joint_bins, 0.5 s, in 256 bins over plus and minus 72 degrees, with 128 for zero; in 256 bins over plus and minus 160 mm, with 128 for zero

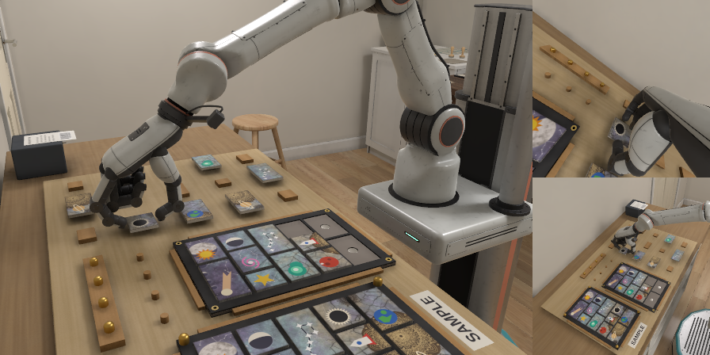R joints -1 24 90 -13 33 -2, 765 27 26, 0 1 -100, 100 -5 0, 29, tips 23 31 156, 23 102 158, 9 62 105, -14 57 94, -30 56 85. Torso joints 380. Base. Camera 910 820 442, -41 -82 -39, -89 45 0

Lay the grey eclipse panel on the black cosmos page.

128 128 128 128 128 128 39 129 133 127 129 123 127 128 128 128 128 128 128 128 128 128 128 128 128 128
